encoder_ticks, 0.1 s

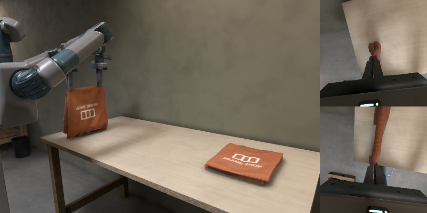R joints 124 7 -97 109 -60 71 96, 429 107 345, 0 12 -99, 0 -99 -12, 5. L joints 110 19 -95 79 105 -101 -121, 661 105 346, 0 12 -99, 0 -99 -12, 4. Torso joints 708. Base. Camera -353 -1293 503, 76 62 -19, 63 -78 -3
3455,2128,943,3283,1369,2855,3145,5,3302,2264,969,2949,3238,895,676,4,708,0,0,2048

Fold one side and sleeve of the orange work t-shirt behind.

3444,2179,934,3339,1348,2832,3149,5,3296,2220,955,2928,3237,901,694,1,708,0,0,2048
